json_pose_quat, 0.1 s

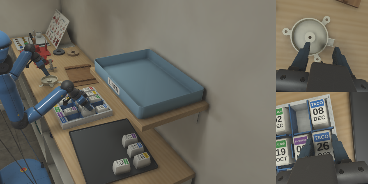R 527 -179 96, 56 0 -83, -1 -100 0, 45. L 398 350 111, 39 0 -92, 0 -100 0, 55. Base. Camera 21 -1544 1141, 45 71 -54, 86 -51 6
{"right": {"position": [0.527, -0.179, 0.096], "rotation": [0.000, -0.956, 0.003, -0.295], "gripper": 0.045}, "left": {"position": [0.398, 0.350, 0.111], "rotation": [0.001, 0.980, 0.000, 0.199], "gripper": 0.055}, "base": [0.000, 0.000, 0.000]}

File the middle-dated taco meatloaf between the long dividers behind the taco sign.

{"right": {"position": [0.526, -0.179, 0.081], "rotation": [0.000, -0.955, 0.003, -0.295], "gripper": 0.043}}
